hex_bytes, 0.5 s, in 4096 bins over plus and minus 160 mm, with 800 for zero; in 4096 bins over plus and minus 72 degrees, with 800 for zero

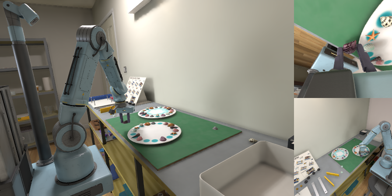R -173 311 916, 0 100 0, 98 -1 -21, 31. Camera 1221, -2 20 98, 100 9 0

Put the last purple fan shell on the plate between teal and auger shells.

4D8B1895F807803AF7A4E
